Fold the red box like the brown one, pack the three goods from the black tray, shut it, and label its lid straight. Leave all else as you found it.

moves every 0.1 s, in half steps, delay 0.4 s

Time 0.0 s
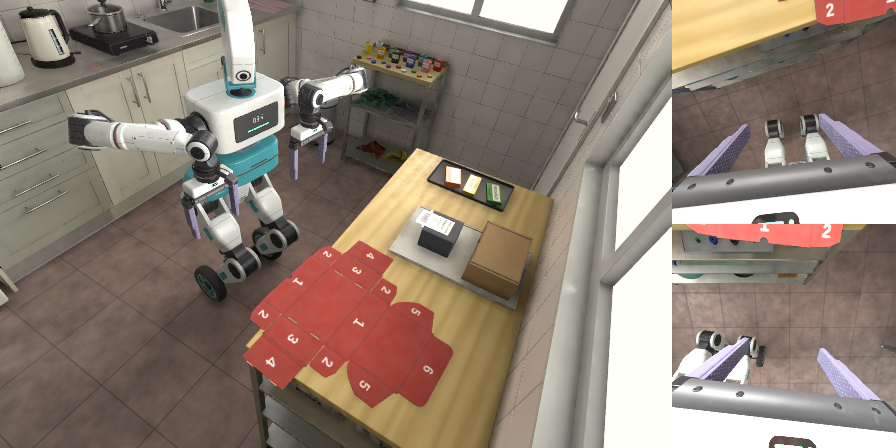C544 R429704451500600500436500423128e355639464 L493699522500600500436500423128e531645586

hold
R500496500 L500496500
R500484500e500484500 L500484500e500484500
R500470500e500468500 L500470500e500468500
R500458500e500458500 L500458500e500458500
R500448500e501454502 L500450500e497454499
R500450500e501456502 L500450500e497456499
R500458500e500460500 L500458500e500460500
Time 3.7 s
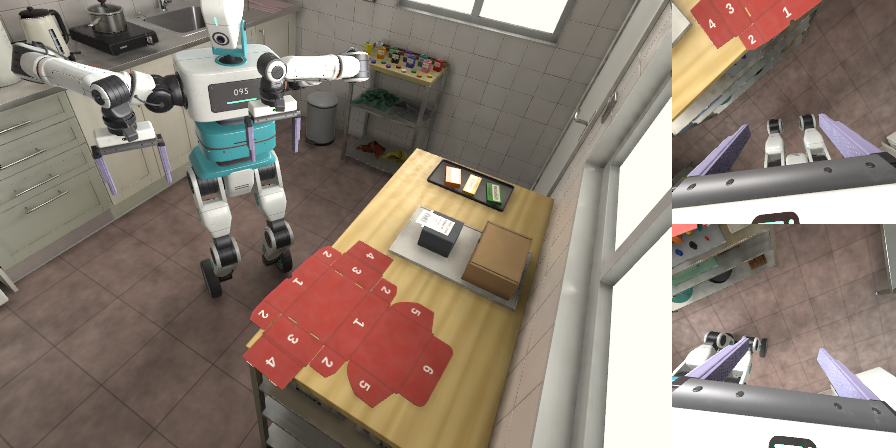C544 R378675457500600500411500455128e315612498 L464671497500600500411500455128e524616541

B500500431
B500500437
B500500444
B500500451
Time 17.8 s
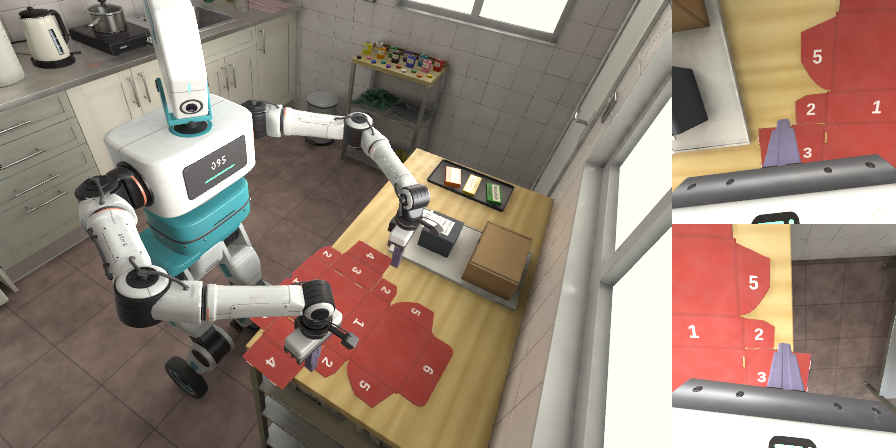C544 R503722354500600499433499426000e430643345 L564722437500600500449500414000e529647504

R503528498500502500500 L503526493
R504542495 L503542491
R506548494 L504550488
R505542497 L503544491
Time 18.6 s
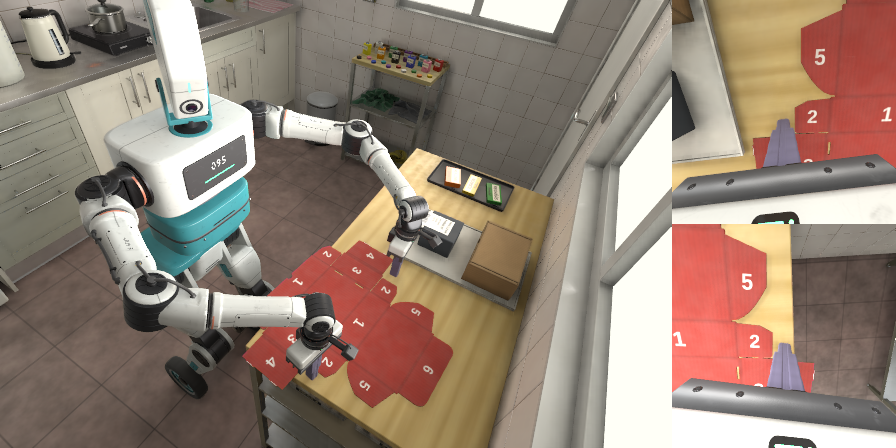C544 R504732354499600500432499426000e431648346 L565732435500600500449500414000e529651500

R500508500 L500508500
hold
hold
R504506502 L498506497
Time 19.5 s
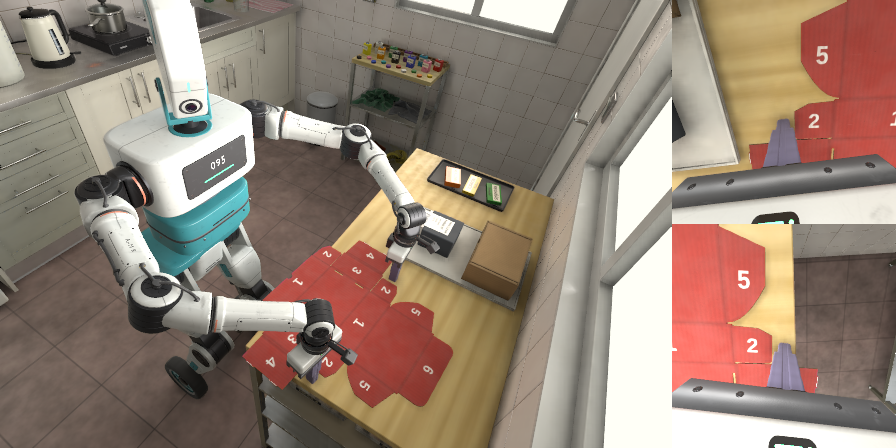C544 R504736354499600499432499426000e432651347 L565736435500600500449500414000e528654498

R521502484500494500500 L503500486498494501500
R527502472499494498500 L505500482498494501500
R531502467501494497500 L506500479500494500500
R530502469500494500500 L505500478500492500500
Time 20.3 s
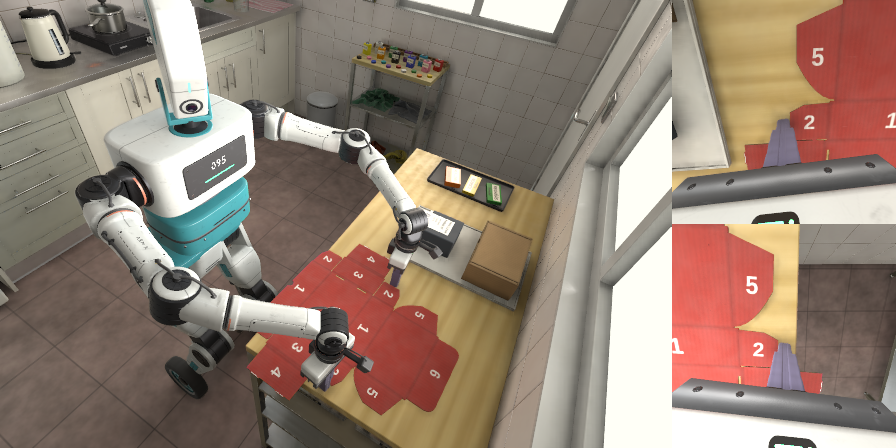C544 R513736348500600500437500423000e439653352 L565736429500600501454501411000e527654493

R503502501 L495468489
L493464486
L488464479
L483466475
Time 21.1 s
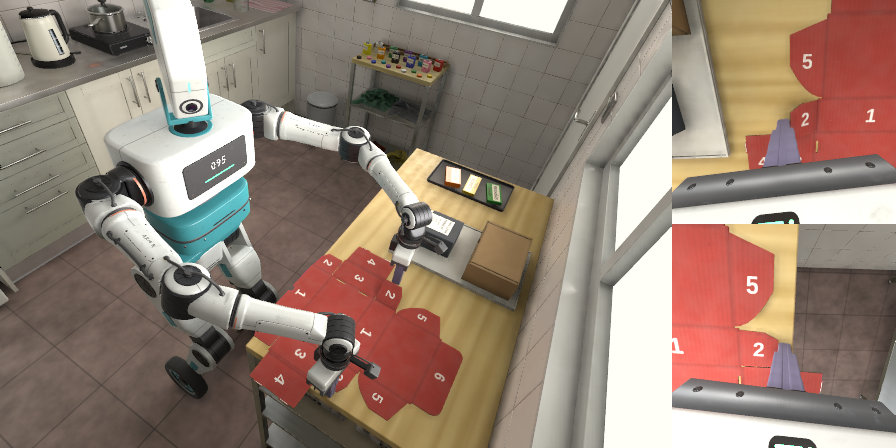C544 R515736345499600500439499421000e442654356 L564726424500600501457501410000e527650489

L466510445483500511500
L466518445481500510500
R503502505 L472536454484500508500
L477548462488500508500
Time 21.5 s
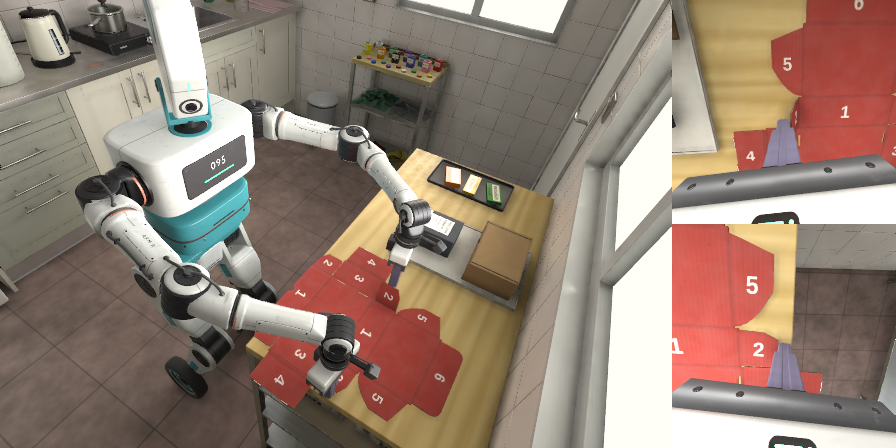C544 R515736345500600499438499421000e442654356 L559720416497600496457495410000e526648485

L485554474493500504500
L490548485
L496532493
L499516496
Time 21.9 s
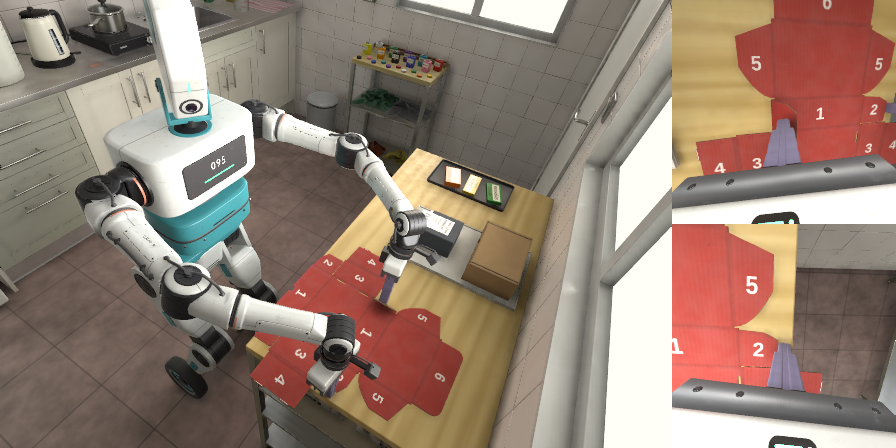C544 R515736345500600499438499421000e442654356 L552726405490598484457482411000e524652483

L499510498
hold
hold
R503498505
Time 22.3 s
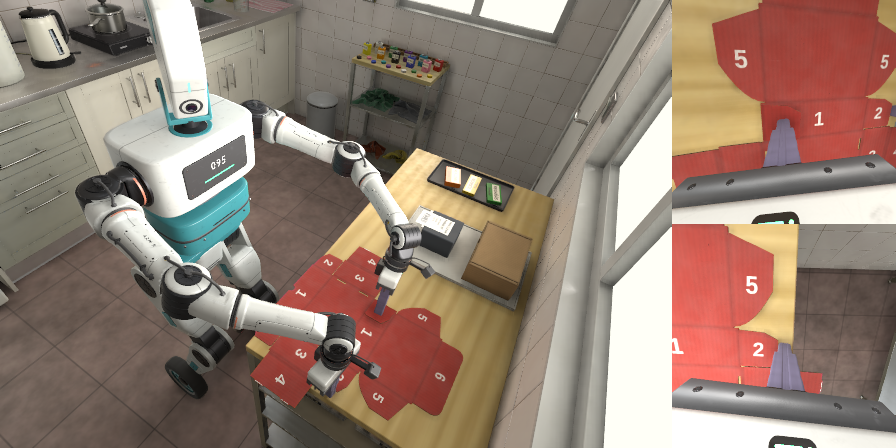C544 R515736345500600499438499421000e442654356 L550734402489598482458479412000e523658480

R503492508
R503484508
R506478508
R508472512
R510466515
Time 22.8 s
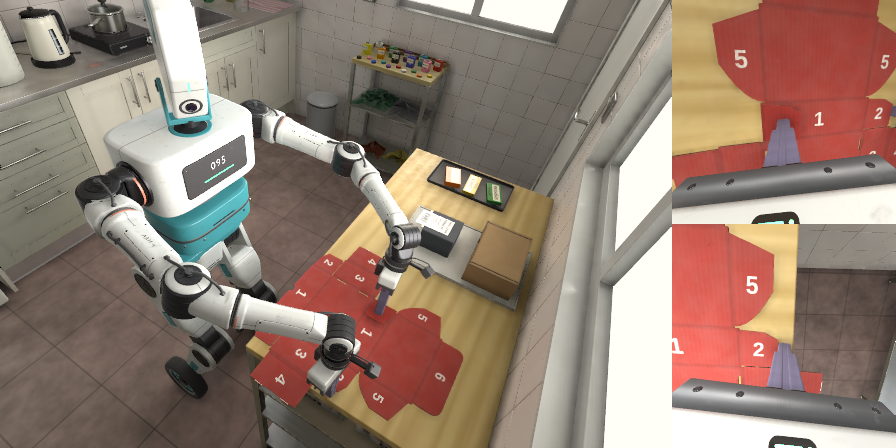C544 R515736346500600499438499421000e443654356 L550734402489598482458479412000e523658480

R514464522
R518466527
R520470534
R524474539505500497500
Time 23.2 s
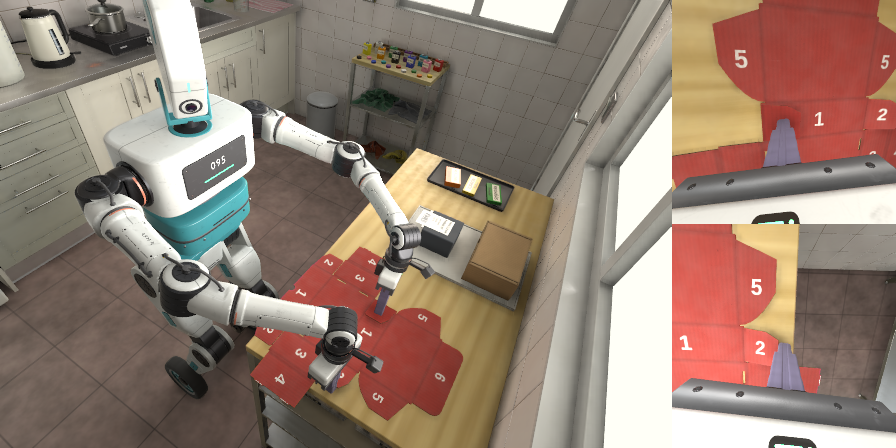C544 R516731346499600499438499421000e443652356 L550734402489598482458480412000e523658480

R528482546508498494500
R531492551513498494500
R534500552518500491500
R535514553518502488500
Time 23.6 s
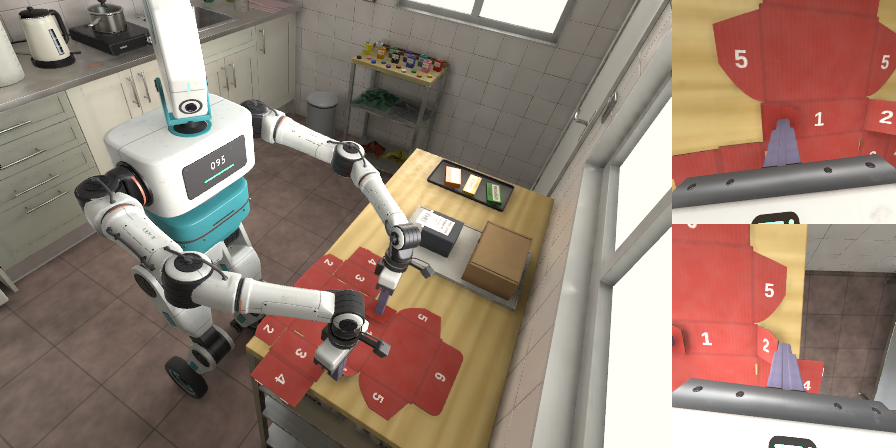C544 R519722351500600499438499421000e444648358 L550734402490598482458480412000e523658480

R532534548515502490500
R528548542512500492500 L500508500
R520554530508500494500 L501502502
R513550516503500498500 L506494508502500499500
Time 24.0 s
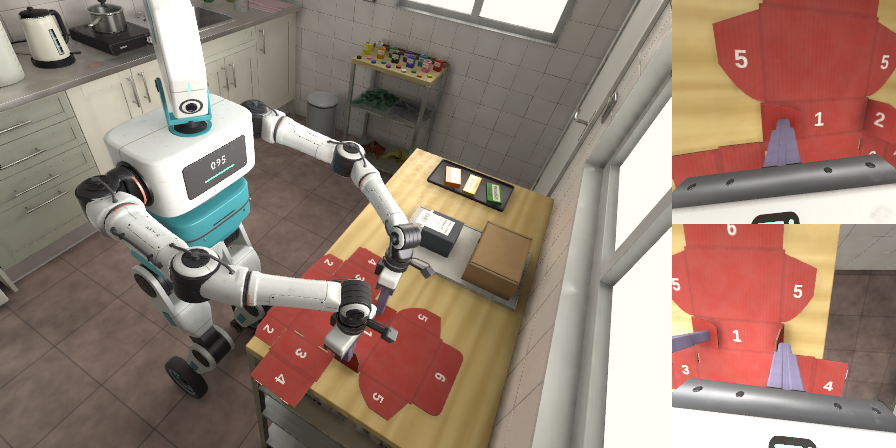C544 R526721363506599510439511421000e447648361 L550734402489598482458479412000e523658480

R506536506 L515474526505500497500
R501518502 L527458544505500497500
R497502495498500501500 L535462563503500498500
R492492488497500502500 L536476577503502498500
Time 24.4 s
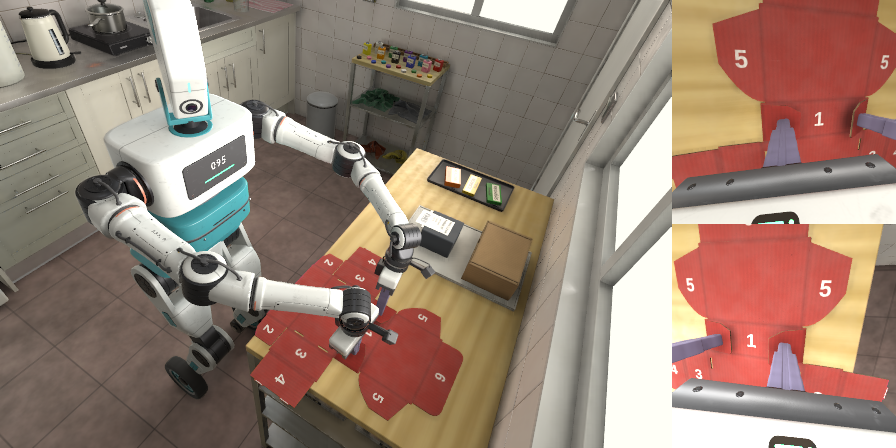C544 R531731371511598518439520423000e449654364 L550734402489598482458479412000e523658480

R480472470495500503500 L527490592508506497500
R468456452 L513498599509508496500
R454464437497498502500 L503504603512508492500e510482587
R441478433497498502500 L498506606513508491500
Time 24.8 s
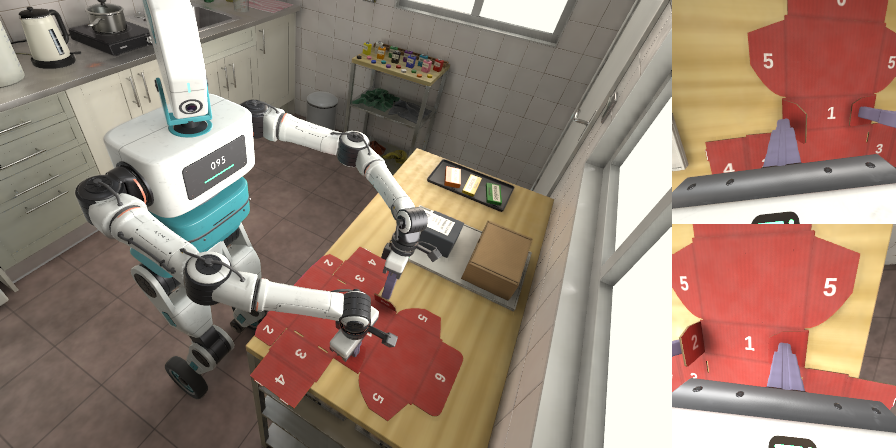C544 R531734371510598517439520423000e450657366 L556726413492599485457483411000e526653487

R426492439493496504500 L497508608512508492500
R414500446490492507500e434478440 L495512604511508495500
R406504452488490508500 L491520592508504497500
R403506454488492508500 L487528575504502499500
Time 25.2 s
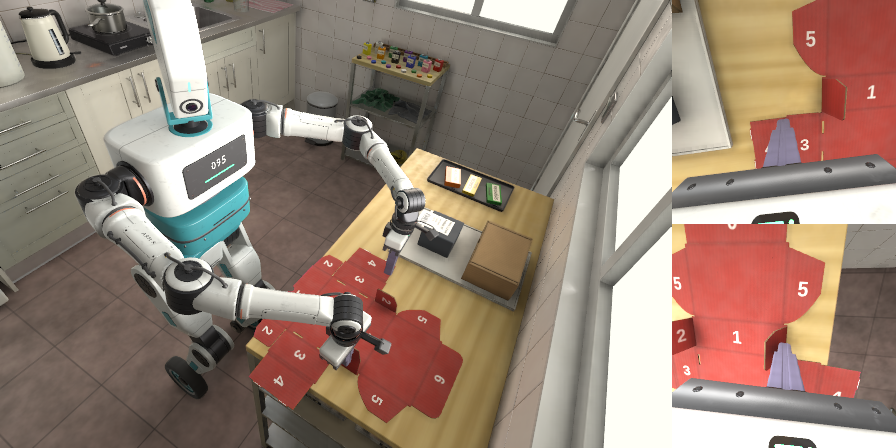C544 R523726359509599514440516422000e444652358 L559726436496600493451492413000e529650505

R402508457488492508500 L489526548
R405512462491494508500 L495520522
R415522470494496506500
R432528480
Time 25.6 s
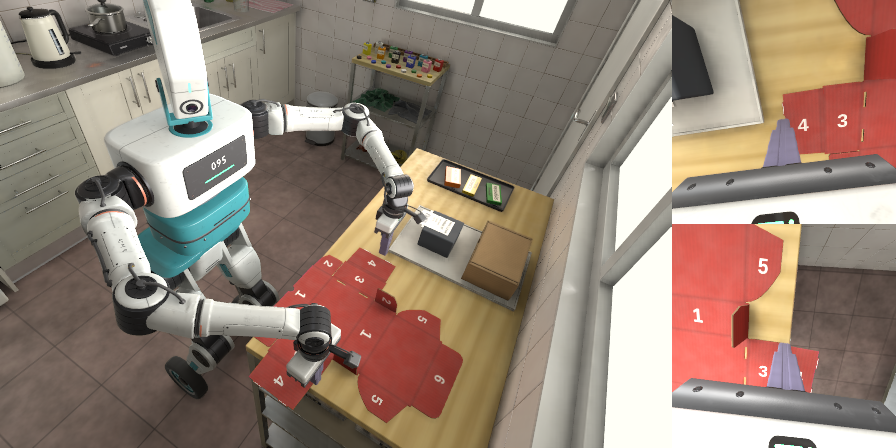C544 R503726347504600506444507418000e428647344 L557729457500600499448500415000e528650524

R457526490 L500500500
R481518496
R494510499
hold
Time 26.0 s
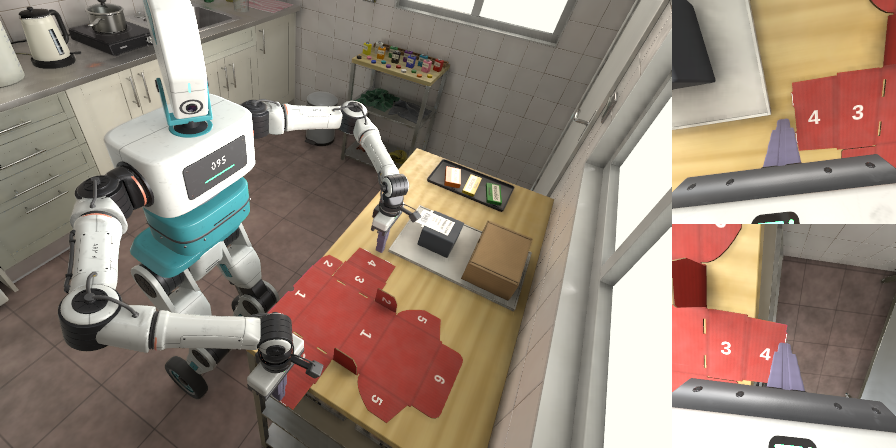C544 R484730340501600500447500415000e412646336 L556733462500600500447500415000e527651530

hold
hold
hold
hold
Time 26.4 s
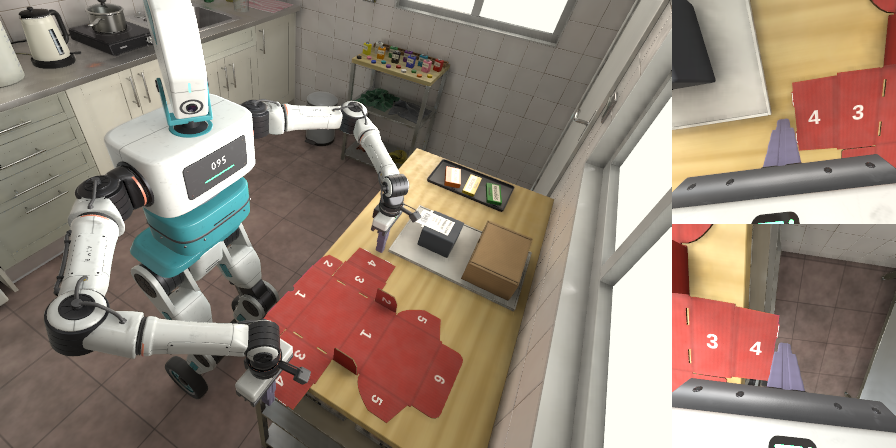C544 R480733339500600500447500415000e407647334 L556733462500600500447500415000e527651530

R503500501
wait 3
R497504502 L501504494500502500500
R493510504500502500500 L501510490
R496514505 L499514488500502500500
R501514509500502500500 L498514487
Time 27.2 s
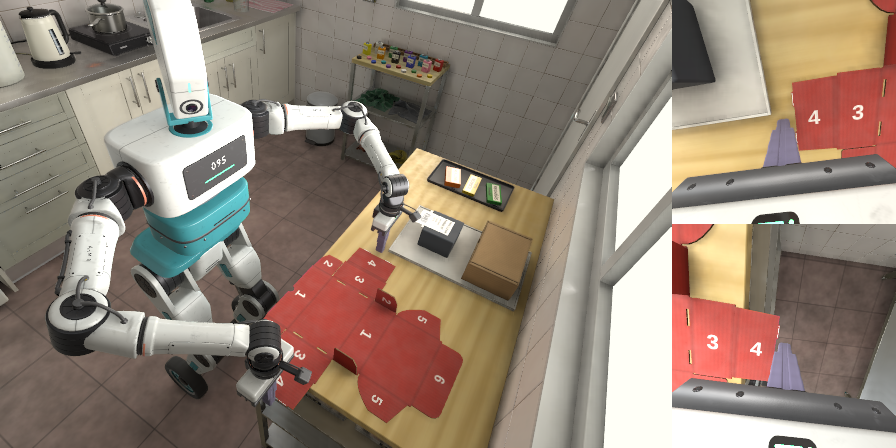C544 R480733339500600500447500415000e407647334 L556733462500600500447500415000e527651529

R505508511 L496508486
R507502510 L494502487
R506494508 L494494492
R506486508 L494486492
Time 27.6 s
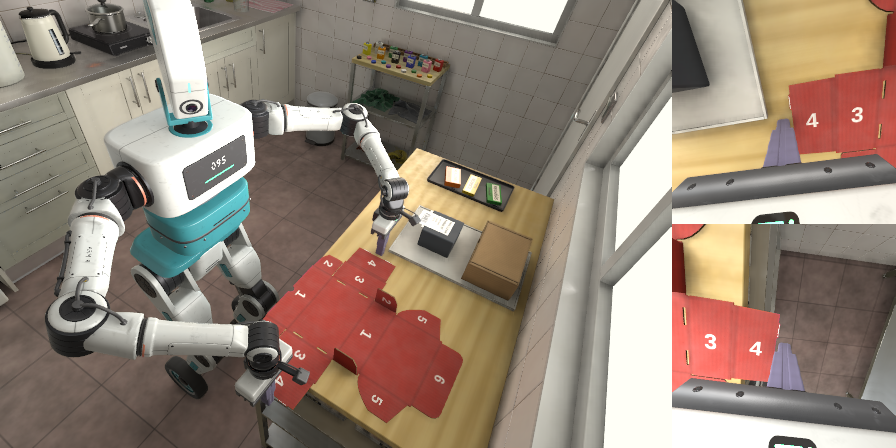C544 R479735340500600500446500416000e407648334 L556735460500600500446500416000e527652528

R507476510505500497500 L493474490494502502500
R509468513510500493500 L491468487490502507500
R513462520517500489500 L488462482483500511500
R517462525522498486500 L485462477478500514500
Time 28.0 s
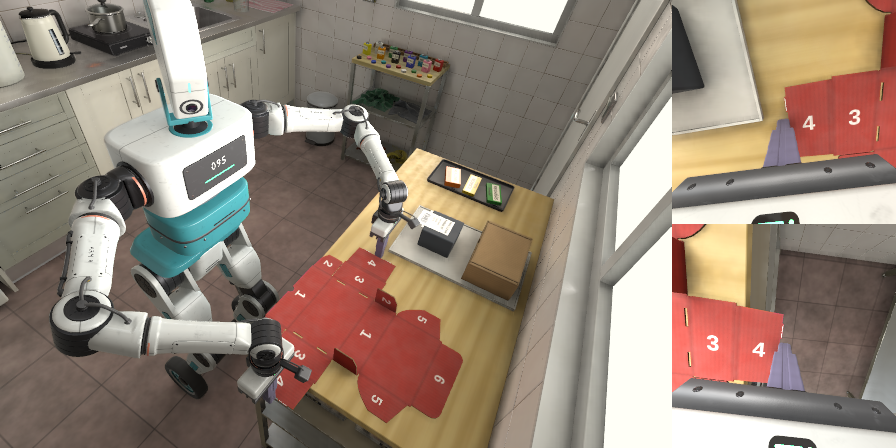C544 R480735341499600499445499416000e408649334 L556735458500600501446501416000e527652526

R522468533523498485500 L478468467477502515500
R528476542525500483500e485500496 L472476458477502515500e498498508
R532488548520500487500 L469488453480500513500
R528502542512500492500 L474502460487500509500
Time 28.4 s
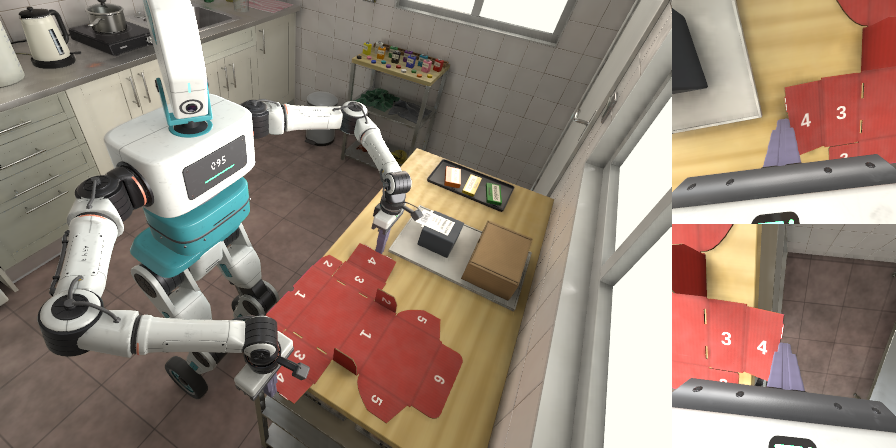C544 R481728343504600507445508417000e405647333 L555728457496600493446492416000e527651529

R510498515502500499500 L493500486498500501500
R492496491493500504500 L508498512507500496500
R477494469485500510500 L520494534515500490500
R466488463478500514500 L522488548522500486500
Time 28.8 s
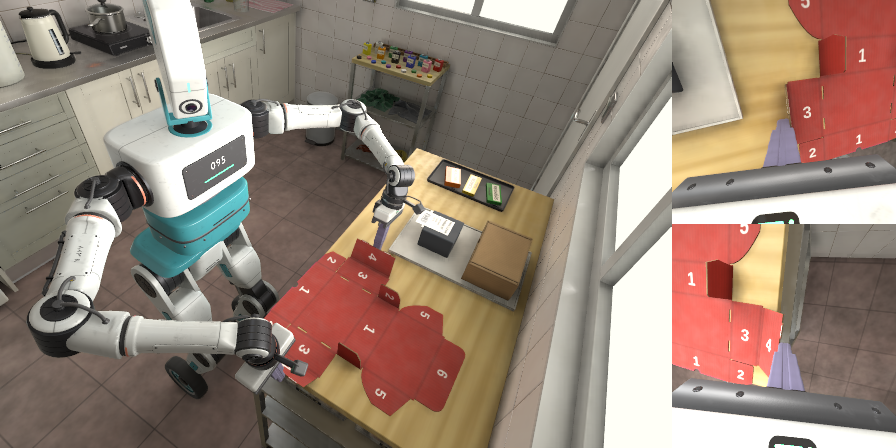C544 R486724350513597520447524419000e402647333 L550723449486597479448475419000e526650531

R453484483478500514500 L497484550522500486500
R442484514483500511500 L464486548518500488500
R435492543488500508500 L434494546513500491500
R431504562493500504500 L414502537508500494500
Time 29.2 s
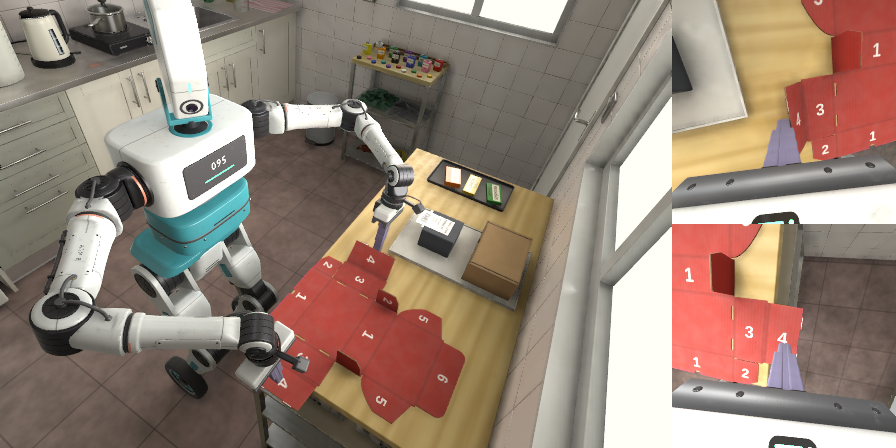C544 R483723347508599513446515417000e403646333 L552722453491599486446484417000e526649530

R450520574496500505500e486498497 L412520515
R476536576e518500502 L420536491503500501500
R501548571e542512506 L435548471e515510468
R515550559 L451550463
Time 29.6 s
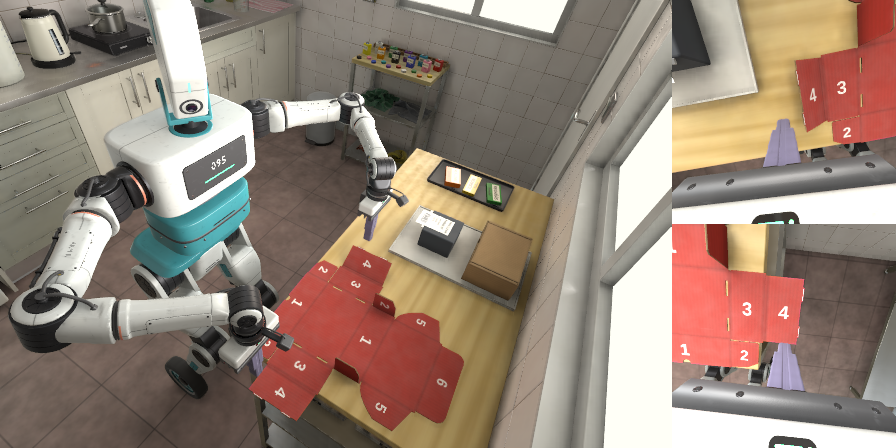C544 R470720352501600501445502416000e398642332 L542720463500600498446498416000e525646536

R516538539 L470538469
R512522521 L485522481
R505510511 L493510490
hold
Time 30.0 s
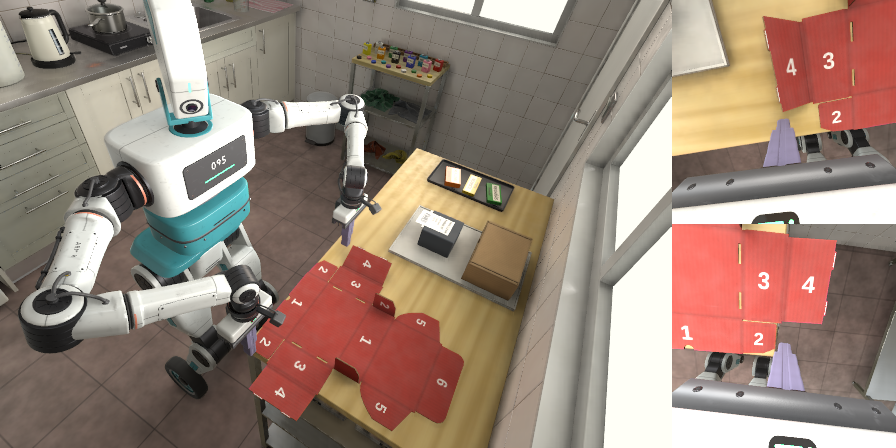C544 R466729367500600499445499416000e400643332 L526728460501600500446500416000e525648536

hold
hold
hold
R501500487500498500500
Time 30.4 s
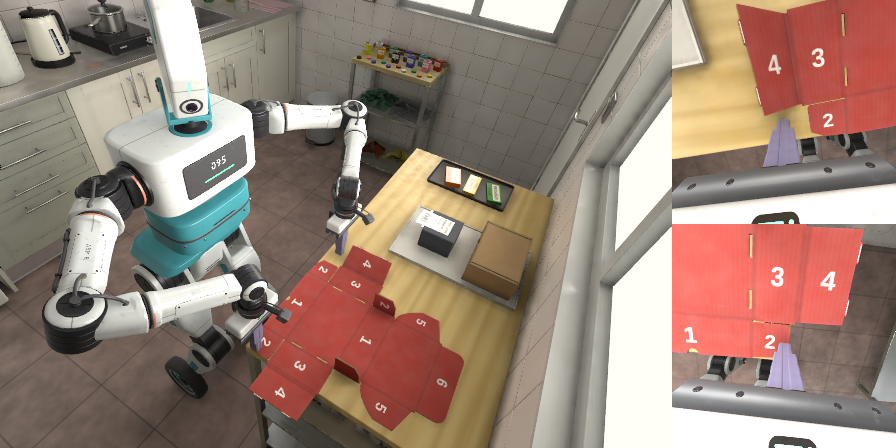C544 R468733372499600500445500416000e406646334 L523733457500600500446500416000e526651530

R502502474500494500500 L502500499
R503504465500492500500 L502500496
R503508465500494500500 L501502494
R505512478500496500500 L500502493
R506512498 L500502493
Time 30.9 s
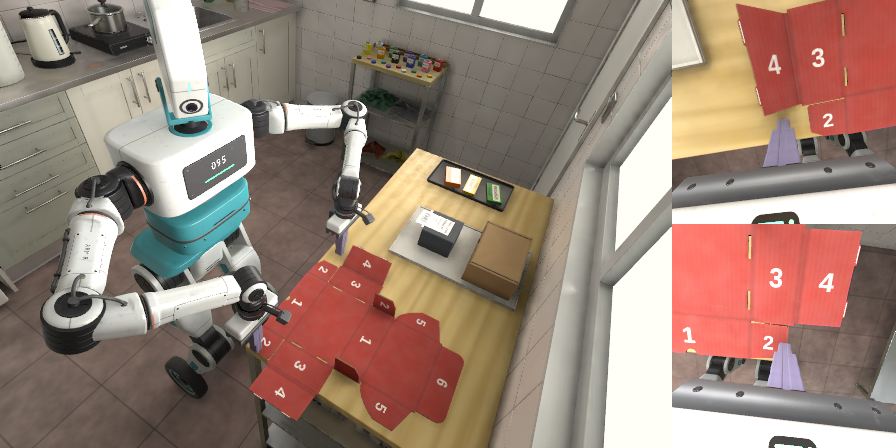C544 R468733370500600500446500416000e406646334 L523733457500600500446500416000e526651530

R507506514 L501502494
R505502523499504498500 L501502497500498500500
R504500524499506498500 L499506496
R504500524500506500500 L499508496
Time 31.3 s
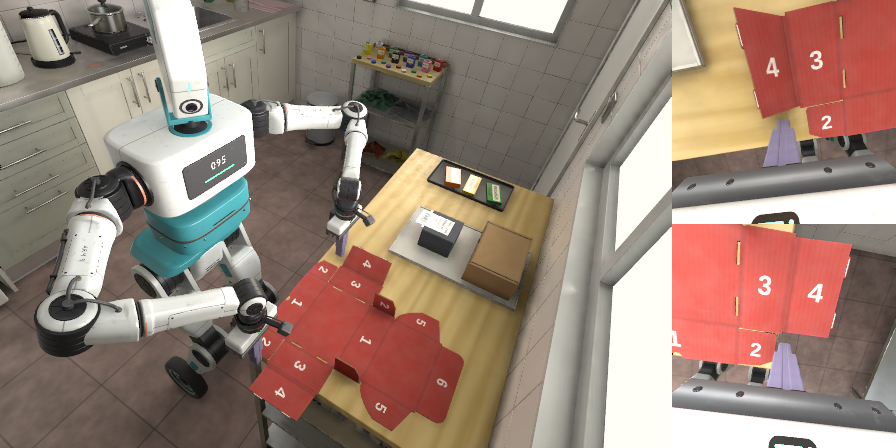C544 R469735364500600500450500413000e404647333 L523733455500600500446500416000e527651529

R500500519 L499506498
R501500512500502500500 L499504498
R502500506
hold
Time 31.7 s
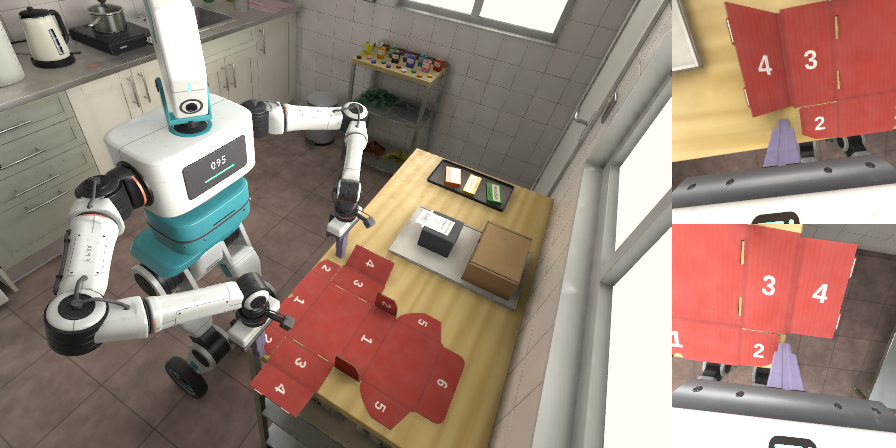C544 R470736369500600500447500415000e406647334 L523734454500600500446500416000e527651528

hold
hold
L501502497
L501504494
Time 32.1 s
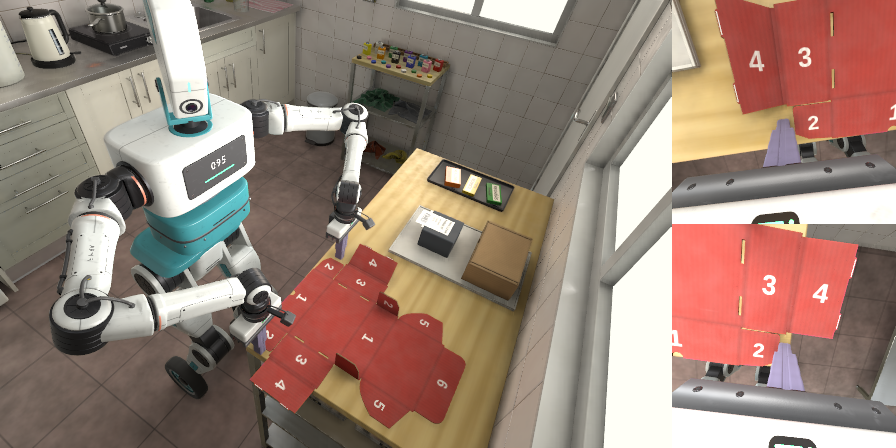C544 R470736371500600500446500416000e408647334 L523735454500600500446500416000e527652527

R501502497 L499506491
L495504489
R502502499 L495500489
R503502501 L494496492
L497490495
L496484493
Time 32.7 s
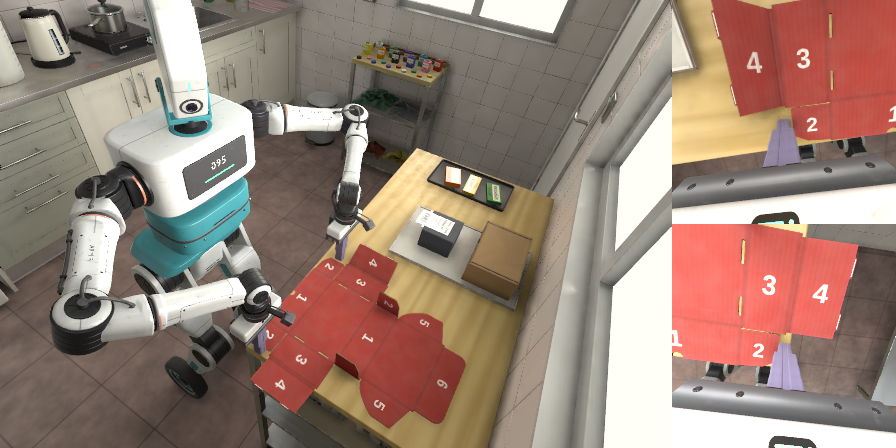C544 R470736371500600500446500416000e408648334 L523736453500600500446500416000e527652526

L496476491
L495470489
L490466485
R504502502 L487464480
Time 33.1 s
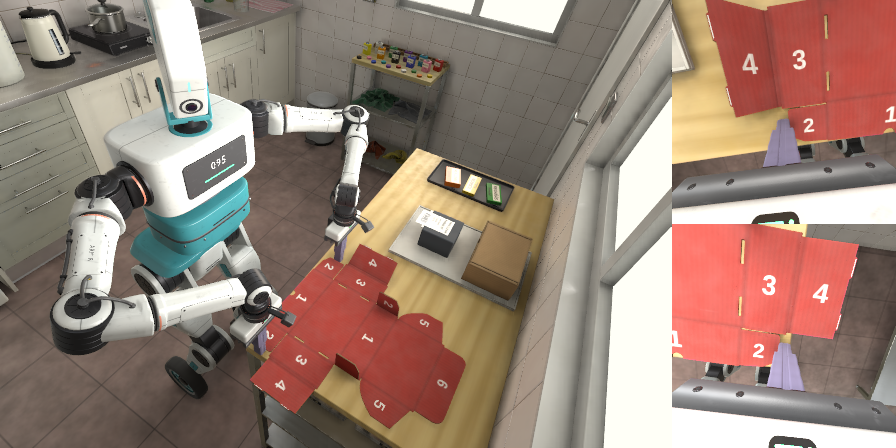C544 R470736371500600500446500416000e408648334 L522735452500600501446501416000e528652524

L483466475
L480468470497502502500
L475474462495502503500
L471482457492500506500
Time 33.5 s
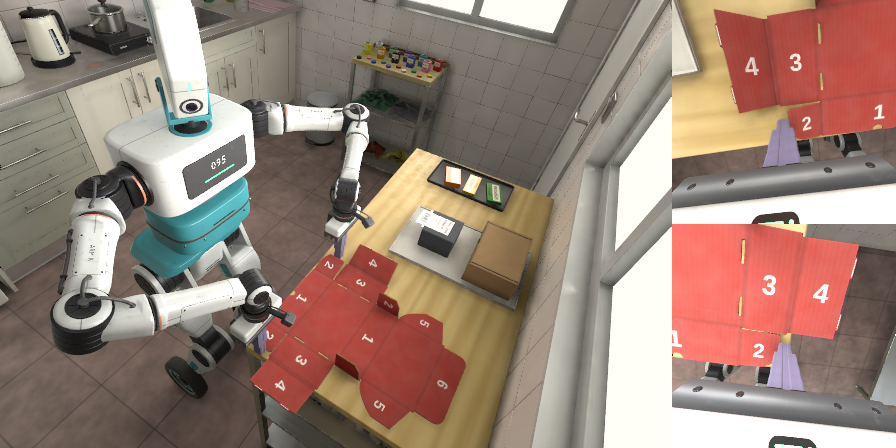C544 R470736371500600499446499416000e408648334 L521729450501600501446501416000e528650523

L467494450487500509500e501500480
L467506447483500511500e502506489
L467516447482500512500
L467532450483500511500
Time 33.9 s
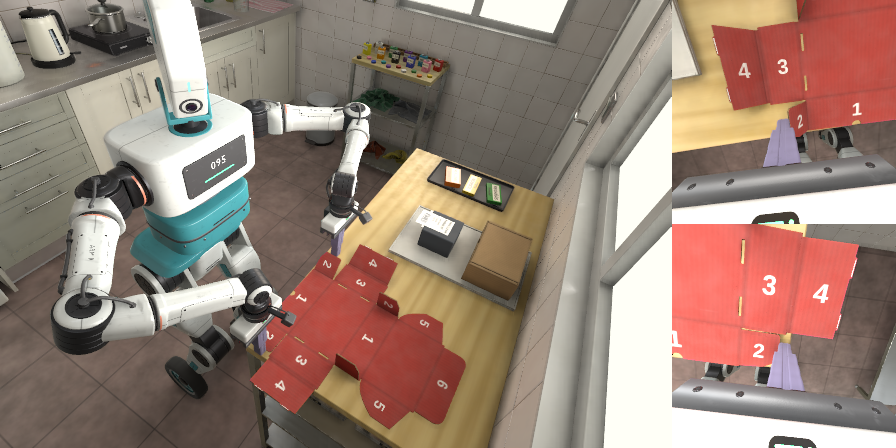C544 R470736371499600499446499416000e408648334 L518721445500600500446500416000e529647519

L474548460487500506500
L483554471492500503500
L491548482497500502500
L496534493
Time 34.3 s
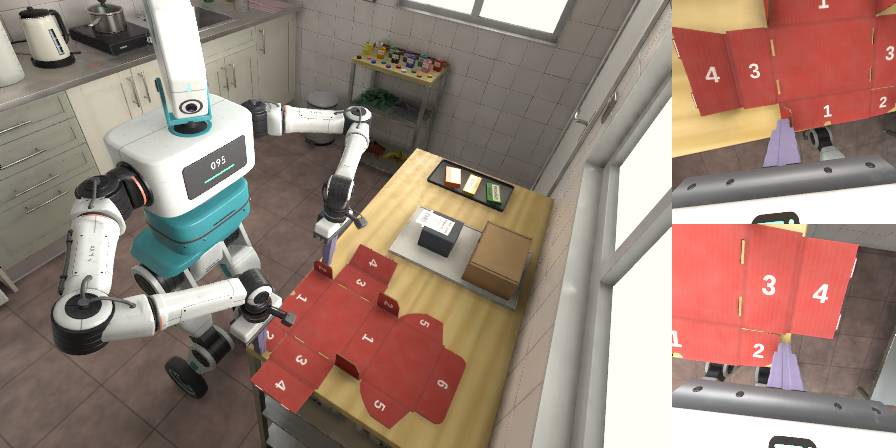C544 R470736371500600499446499416000e408648334 L510722433492599489447486417000e529648515

R502502503 L498518497
hold
R502500503
hold
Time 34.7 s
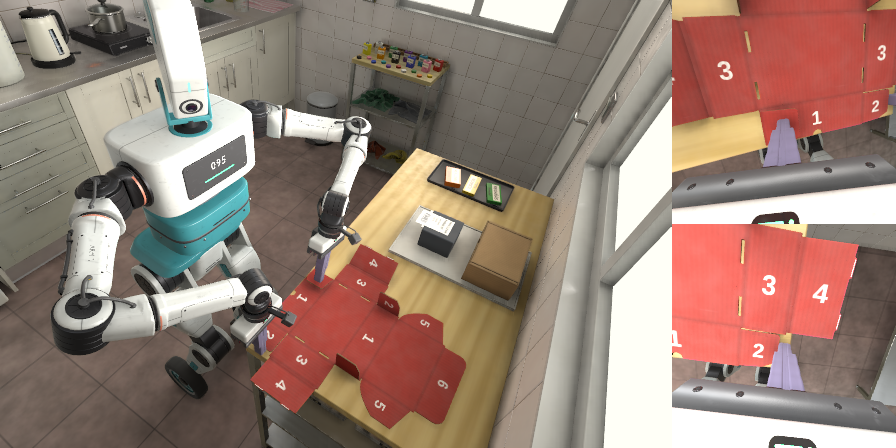C544 R470736371500600500446499416000e408648334 L506732426489598483447480418000e529655511

hold
R503494505
R504486507
R506478508
R508472512502500499500
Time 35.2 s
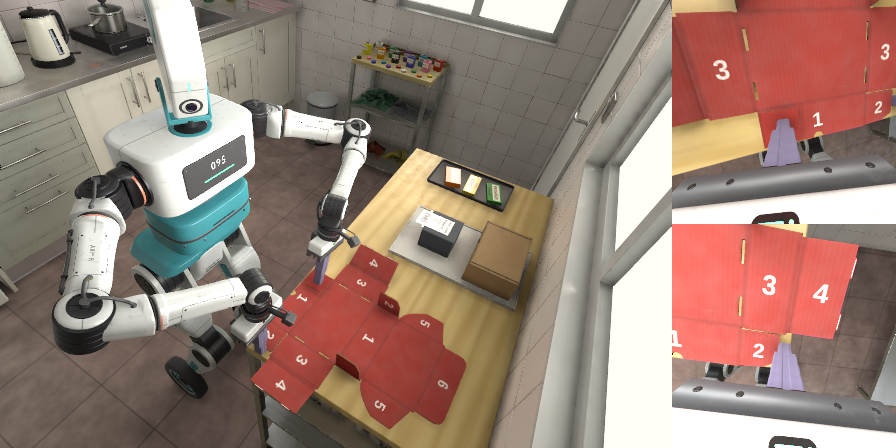C544 R471736371500600499446499416000e409648335 L506734426489598483447479418000e529656510

R510468515
R513464520
R517464525
R520468530e520478508
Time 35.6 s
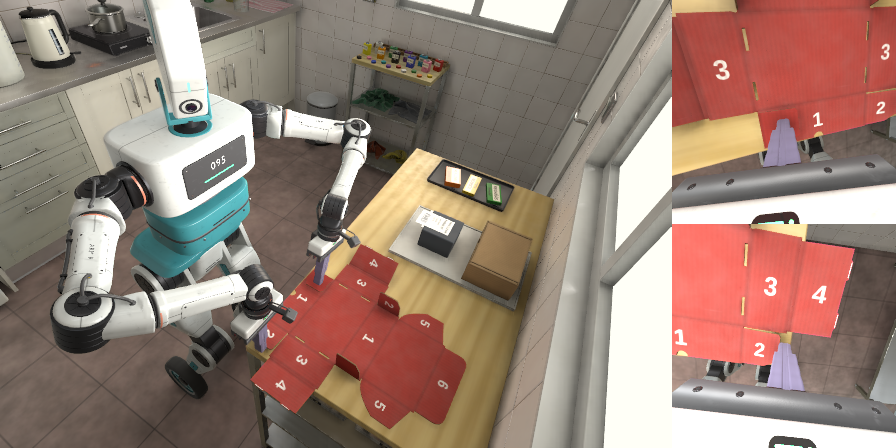C544 R471732372499600499446499416000e409646335 L506734426489598483447480418000e529656510

R524474537505500497500
R527480544508500494500
R530490549512498492500
R533498550515500490500
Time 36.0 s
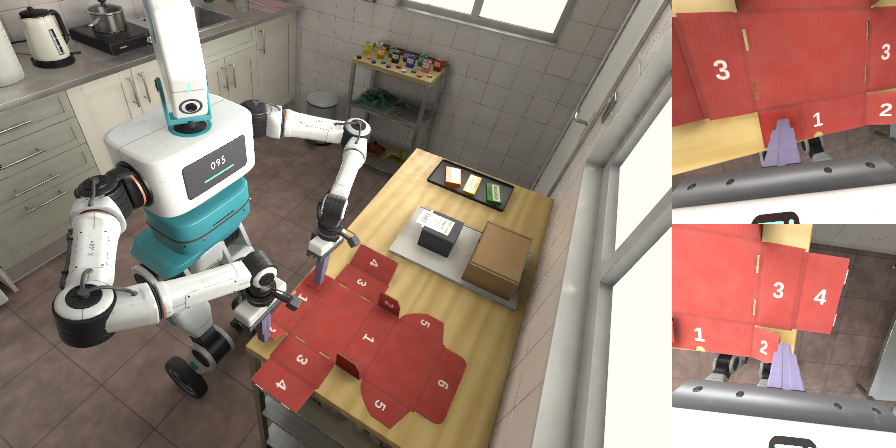C544 R473725375499600499446499416000e411643335 L506734426490598483447480417000e529656510

R534514552519500490500
R534528552518500488500
R528544542513500491500
R523554531508500494500 L499506503
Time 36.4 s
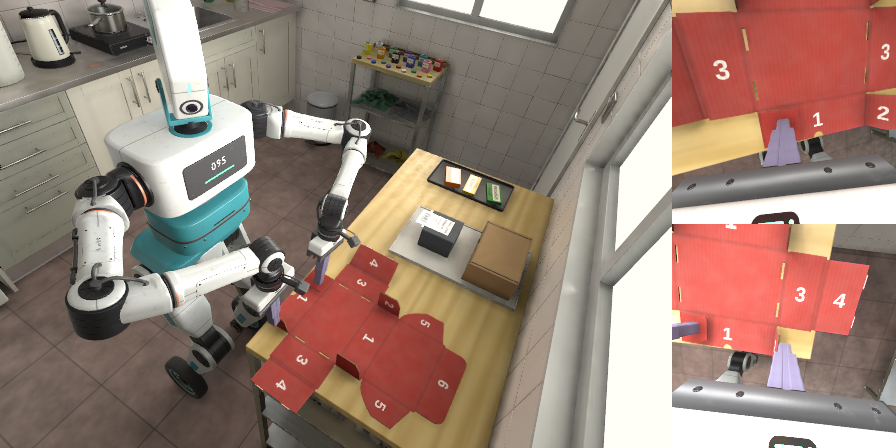C544 R479721385504600505446506416000e416641337 L506734426489598483447480418000e529656510

R514550517 L504494509502500499500
R506538508 L512478521503500498500
R502522503 L526462540503500498500
R499506498 L536456558505500497500
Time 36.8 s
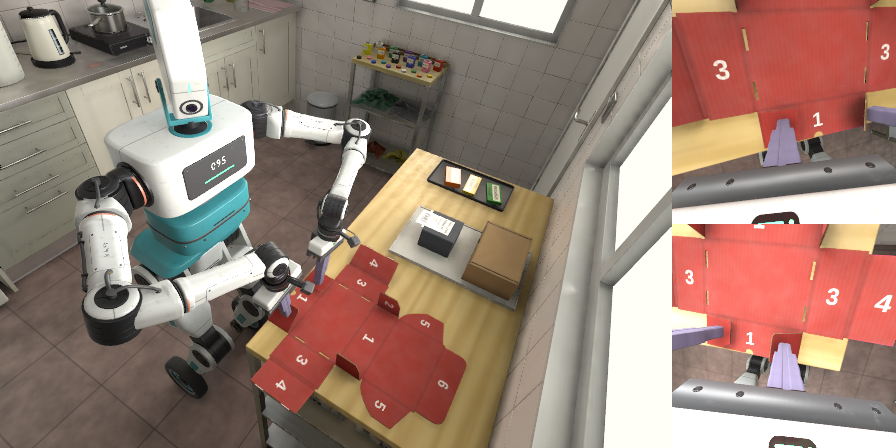C544 R486728395510598516447520418000e419647339 L506734426489598482447479418000e529656510

R491492489497500502500 L527466563509500496500e496470545
R482476473495500503500 L511474560514500493500
R472462454497500502500 L480478547517502489500
R465458439 L453486531518500488500
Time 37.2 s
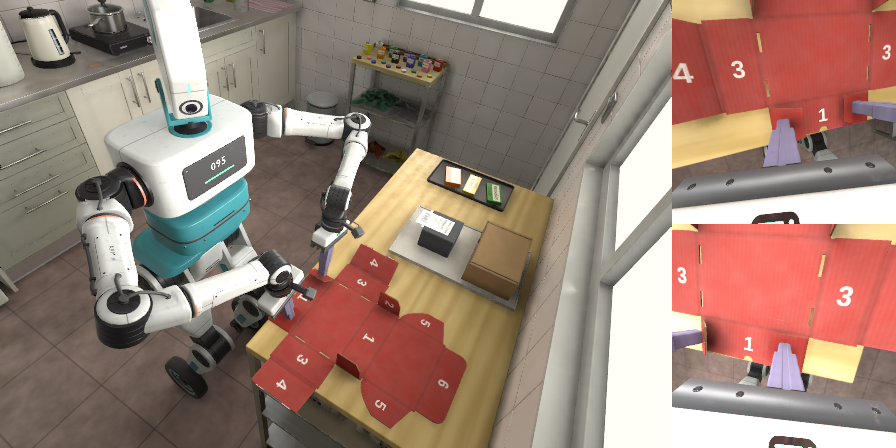C544 R487734397512598517447521418000e421652340 L510728433491598484447482417000e529653515

R485466433 L441506515514500493500
R513474436503502501540 L443528501508500497500
R543472450508510502540e507486503 L462544494
R562470464512520504540 L480548487
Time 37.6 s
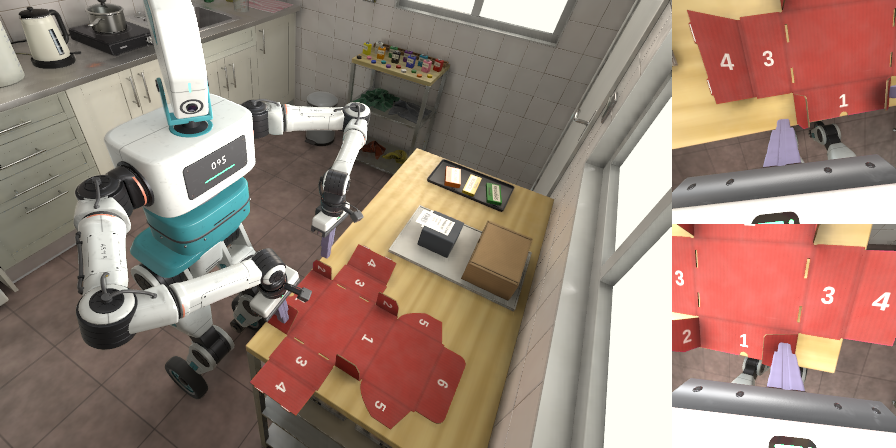C544 R482728389510598515447518417000e417648337 L509722444497600494446494416000e528648522

R566466480514536507540 L493534490500500500500
R559466492519548511531 L497518495
R554466498522554512500
R551470505523556513500
